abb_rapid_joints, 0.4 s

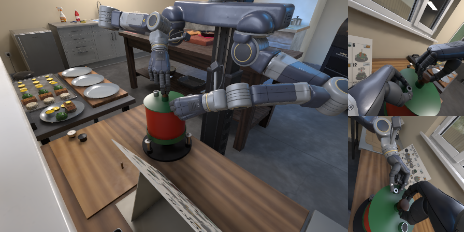R joints 27 105 -79 121 80 -66 51, 342 38 282, 0 0 -100, 63 77 0, 26, tips 16 26 124, 24 66 125, 6 67 125, -10 42 56, -22 42 51. L joints 92 71 -103 125 115 -37 17, 346 97 243, -23 -83 -50, -96 27 0, 6, tips 16 -31 124, 16 -57 125, 7 -45 63, -10 -43 56, -22 -42 51. Torso joints 594. Base. Camera 741 526 582, -56 -61 -56, -74 67 0
T_ROB_R: MoveAbsJ [26.5,105.3,-79.4,121.0,80.4,-65.7,51.4], vmax, fine, tool0;
T_ROB_R: g_MoveTo 25.7;
T_ROB_R: Set_thumb [15.8,25.8,124.2];
T_ROB_R: Set_index [23.6,66.5,125.1];
T_ROB_R: Set_middle [6.4,66.6,125.3];
T_ROB_R: Set_ring [-9.8,42.3,56.1];
T_ROB_R: Set_little [-22.1,42.2,50.7];
T_ROB_L: MoveAbsJ [91.6,71.5,-102.9,125.0,115.3,-37.2,17.1], vmax, fine, tool0;
T_ROB_L: g_MoveTo 5.5;
T_ROB_L: Set_thumb [16.3,-30.6,124.4];
T_ROB_L: Set_index [15.9,-56.8,125.4];
T_ROB_L: Set_middle [6.7,-45.5,62.9];
T_ROB_L: Set_ring [-10.3,-42.7,56.1];
T_ROB_L: Set_little [-21.8,-41.9,50.9];
Set_torso [594.2];
Set_base [0.0,0.0,0.0];

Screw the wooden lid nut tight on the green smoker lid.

T_ROB_R: MoveAbsJ [6.4,109.8,-83.8,118.0,74.3,-96.2,105.4], vmax, fine, tool0;
T_ROB_R: g_MoveTo 10.7;
T_ROB_R: Set_thumb [16.8,40.0,120.9];
T_ROB_R: Set_index [22.5,59.3,123.4];
T_ROB_R: Set_middle [5.9,58.7,122.3];
T_ROB_R: Set_ring [-9.9,42.4,55.9];
T_ROB_R: Set_little [-21.8,42.2,50.6];
T_ROB_L: MoveAbsJ [91.5,71.5,-103.2,124.9,114.9,-36.9,17.2], vmax, fine, tool0;
T_ROB_L: g_MoveTo 0.0;
T_ROB_L: Set_thumb [15.4,-45.7,119.4];
T_ROB_L: Set_index [18.1,-42.6,119.9];
T_ROB_L: Set_ring [-10.4,-42.9,56.0];
T_ROB_L: Set_little [-21.4,-41.9,50.7];
Set_base [-0.2,0.0,0.0];
